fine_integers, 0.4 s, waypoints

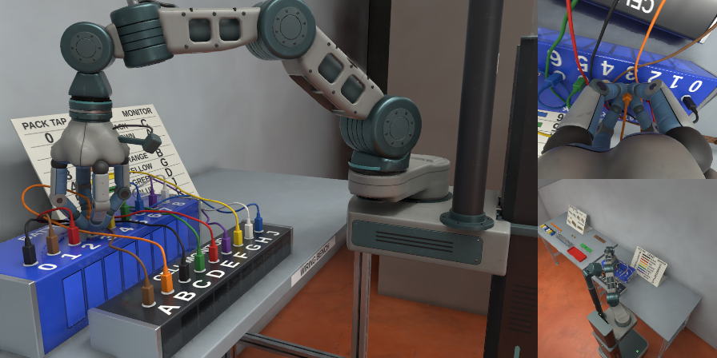R 453 536 130, 10 1 -99, 46 88 6, 6, tips 0 -12 158, 12 0 158, 0 13 158, -13 0 158. Base. Camera -119 1043 360, 45 -87 -23, -89 -46 -1
45320,53559,12981,7305,29565,576,596,0,-1223,15786,1217,0,15812,0,1273,15772,-1292,0,15812,0,0,0

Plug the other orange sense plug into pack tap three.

45376,53629,12810,7376,29841,467,0,0,531,14801,-1396,0,14168,0,-1286,14194,1332,0,14216,3,0,0
